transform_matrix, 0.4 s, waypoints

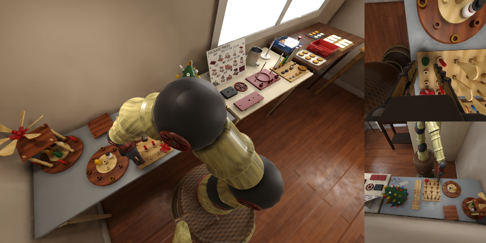R 354 302 845, 0 -1 -100, 99 17 0, 48. Base. Camera 39 168 1590, 50 -21 -84, -38 -92 0
matrix: -0.170 0.985 -0.003 0.354 0.985 0.170 -0.011 0.302 -0.011 -0.005 -1.000 0.845; gripper: 0.048
base: 0.000 0.000 0.000

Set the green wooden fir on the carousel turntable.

matrix: -0.170 0.985 -0.002 0.355 0.985 0.170 -0.011 0.302 -0.010 -0.004 -1.000 0.804
